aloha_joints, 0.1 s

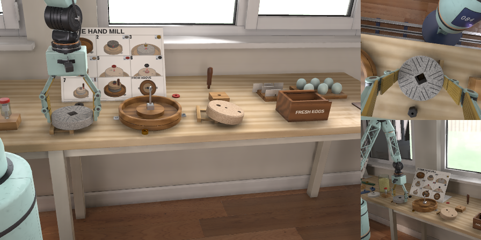R joints 28 25 145 1 11 -29, 423 -204 33, 0 0 -100, 0 100 0, 139. Torso joints 7. Base. Camera -761 -343 586, 88 -18 -43, -18 -98 4
[0.482, 0.433, 2.525, 0.020, 0.186, -0.501, 0.79, 0.007, 0.000, 0.000, 0.000]

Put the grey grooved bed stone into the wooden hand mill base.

[0.486, 0.409, 2.515, 0.015, 0.219, -0.501, 0.73, 0.007, 0.000, 0.000, 0.000]
